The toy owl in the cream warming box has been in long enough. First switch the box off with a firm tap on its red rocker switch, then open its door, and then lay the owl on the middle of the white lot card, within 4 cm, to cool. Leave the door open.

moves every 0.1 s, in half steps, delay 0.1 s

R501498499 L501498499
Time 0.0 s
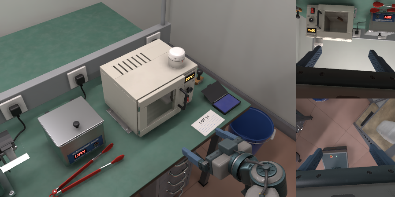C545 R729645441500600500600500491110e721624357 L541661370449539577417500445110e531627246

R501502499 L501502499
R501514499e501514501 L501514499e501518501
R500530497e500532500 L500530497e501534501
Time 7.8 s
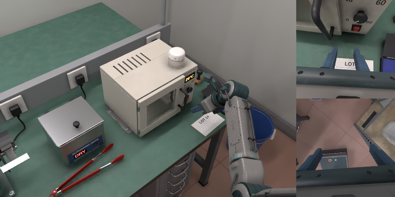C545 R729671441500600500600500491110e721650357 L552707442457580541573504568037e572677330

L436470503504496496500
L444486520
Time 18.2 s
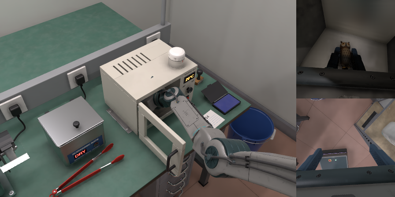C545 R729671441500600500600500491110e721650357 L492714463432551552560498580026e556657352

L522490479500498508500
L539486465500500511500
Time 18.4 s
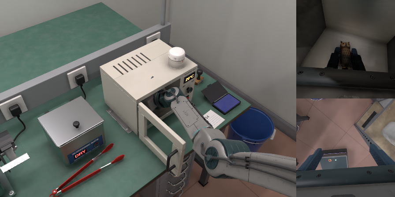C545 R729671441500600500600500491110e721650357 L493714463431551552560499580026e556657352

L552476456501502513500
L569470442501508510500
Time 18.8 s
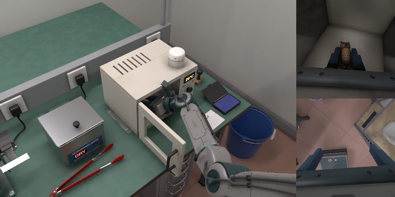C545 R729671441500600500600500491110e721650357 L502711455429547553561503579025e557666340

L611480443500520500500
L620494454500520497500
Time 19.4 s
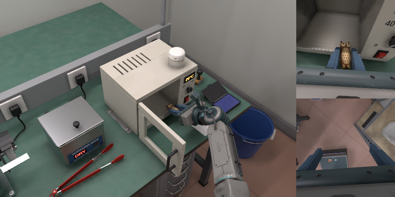C545 R729671441500600500600500491110e721650357 L532711443440548564574502567026e563679318

L628526485499520496500
L621526484499520496500
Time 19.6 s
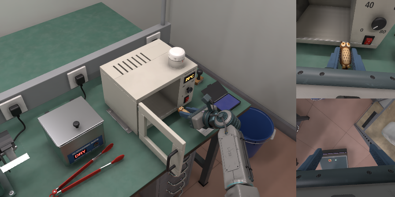C545 R729671441500600500600500491110e721650357 L543713442444549567577502563026e569681315

L609524486499518496500
L592522489499516496500
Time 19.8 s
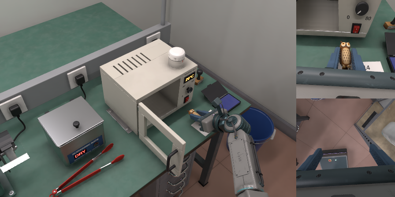C545 R729671441500600500600500491110e721650357 L554716441449550570581501559026e575683313

L574518493500512497500
L548518495500508497500
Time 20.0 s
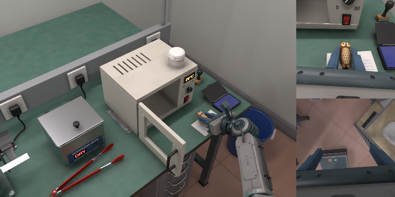C545 R729671441500600500600500491110e721650357 L562718440453551572583500555026e581685311

L527520496
L511516497500502500500
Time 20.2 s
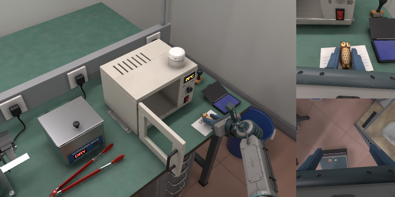C545 R729671441500600500600500491110e721650357 L566719440454551573585500553026e584685310

hold
hold
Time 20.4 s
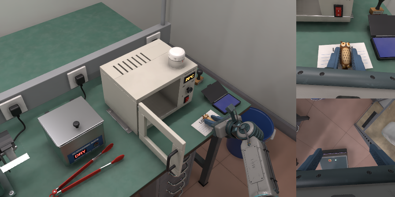C545 R729671441500600500600500491110e721650357 L567721440455551573585500553026e585685309

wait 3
L499498499
L497498500
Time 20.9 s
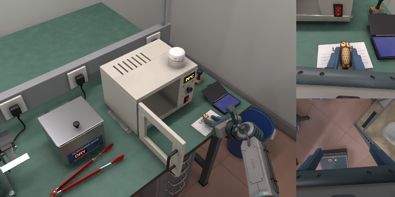C545 R729671441500600500600500491110e721650357 L567721440455551573585500553026e585685309

hold
hold
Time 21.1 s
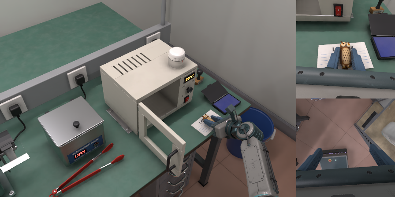C545 R729671441500600500600500491110e721650357 L566721440455551573585500553026e585685310

hold
L500496497500500500522
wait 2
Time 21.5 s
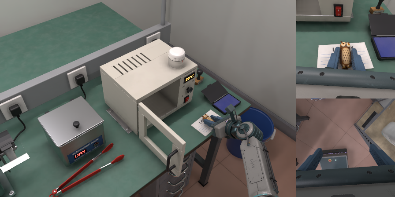C545 R729671441500600500600500491110e721650357 L566721440455551573585500553026e585685310

hold
hold
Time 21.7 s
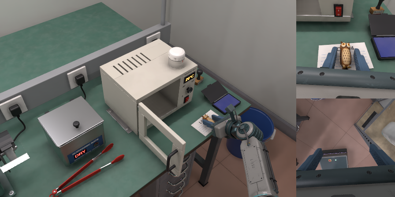C545 R729671441500600500600500491110e721650357 L566721440455551573585500553048e585685310

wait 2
L501488496497500497500
L504474490493500496503
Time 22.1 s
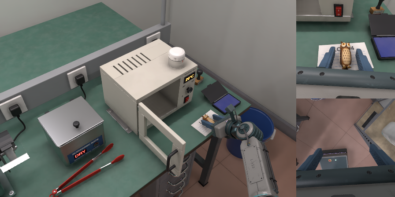C545 R729671441500600500600500491110e721650357 L566721440455551573585500553048e585685310

L512452480486500491500
L519432468479500487511
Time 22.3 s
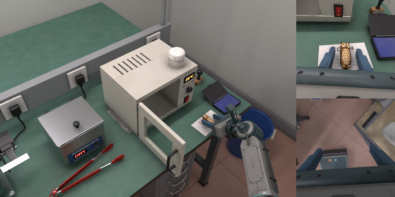C545 R729671441500600500600500491110e721650357 L566720440455553572585500553048e585685309

L528416457473500484500
L532412447471500481508
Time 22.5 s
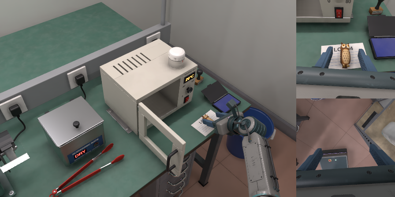C545 R729671441500600500600500491110e721650357 L568715437457558569585500553059e584685309

L534414445471500481500
L532420447472500483503
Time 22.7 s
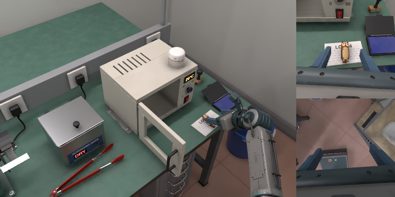C545 R729671441500600500600500491110e721650357 L570708433460566564585500553067e583685309

L526436458476500487500
L519454471483500491500
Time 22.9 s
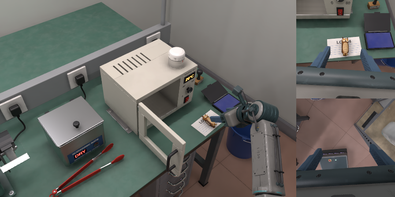C545 R729671441500600500600500491110e721650357 L573701429464573558585500553070e583685310

L510474482
hold
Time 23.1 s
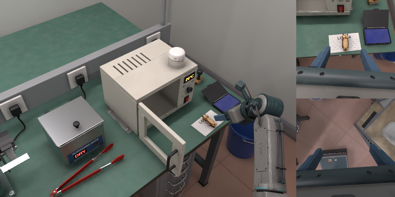C545 R729671441500600500600500491110e721650357 L575696426467578554585500553070e583685312

L501496496499500499500
hold
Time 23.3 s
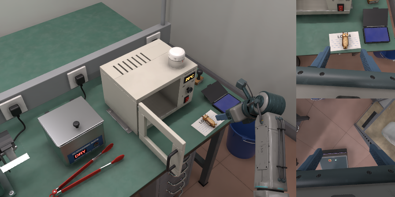C545 R729671441500600500600500491110e721650357 L576695425467579553585500553070e583685312

hold
hold
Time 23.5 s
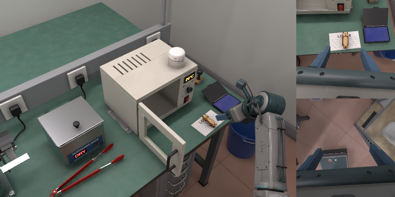C545 R729671441500600500600500491110e721650357 L576695425468579552585500553070e583685312

hold
hold
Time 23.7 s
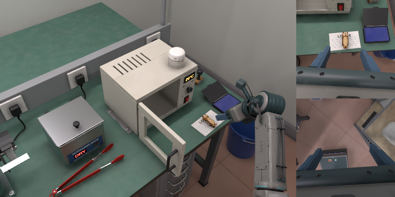C545 R729671441500600500600500491110e721650357 L576695425468579552585500553070e583685312

hold
hold
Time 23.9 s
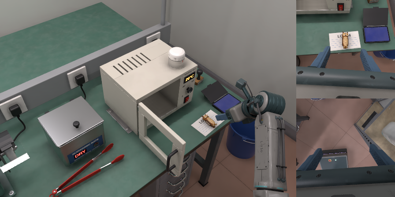C545 R729671441500600500600500491110e721650357 L576695425468579552585500553070e583685312

hold
hold
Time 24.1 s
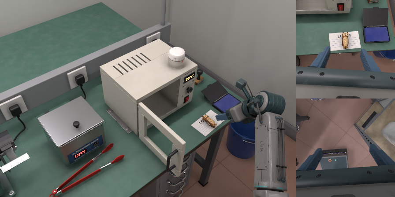C545 R729671441500600500600500491110e721650357 L576695425468579552585500553070e583685312

hold
hold
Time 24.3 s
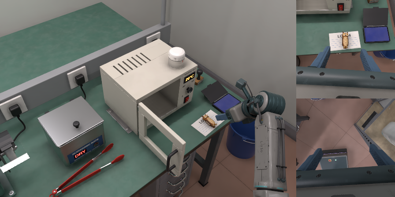C545 R729671441500600500600500491110e721650357 L576695425468579552585500553070e583685312

done
